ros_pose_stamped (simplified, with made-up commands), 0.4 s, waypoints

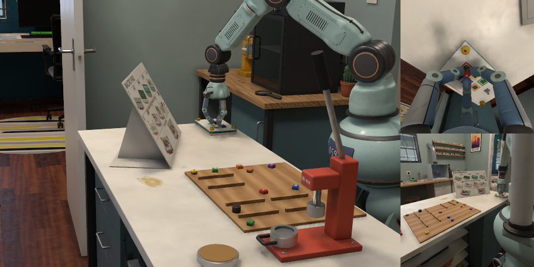R 321 -456 49, -1 0 -100, 24 -97 0, 15, tips 0 -15 147, 12 8 146, -15 8 146. Base. Camera 1094 1587 590, -32 -91 -26, -95 32 2
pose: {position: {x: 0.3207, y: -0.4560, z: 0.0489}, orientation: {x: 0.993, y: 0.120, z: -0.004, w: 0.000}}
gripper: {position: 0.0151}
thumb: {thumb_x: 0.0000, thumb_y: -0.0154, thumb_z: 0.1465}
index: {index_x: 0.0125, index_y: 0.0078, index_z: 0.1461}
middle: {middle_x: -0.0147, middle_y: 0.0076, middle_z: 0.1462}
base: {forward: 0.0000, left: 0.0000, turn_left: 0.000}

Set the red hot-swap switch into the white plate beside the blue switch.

pose: {position: {x: 0.3203, y: -0.4548, z: 0.0415}, orientation: {x: 0.992, y: 0.125, z: -0.005, w: 0.000}}
gripper: {position: 0.0006}
thumb: {thumb_x: 0.0000, thumb_y: -0.0125, thumb_z: 0.1452}
index: {index_x: 0.0089, index_y: 0.0062, index_z: 0.1448}
middle: {middle_x: -0.0100, middle_y: 0.0052, middle_z: 0.1442}
base: {forward: 0.0001, left: 0.0000, turn_left: 0.000}
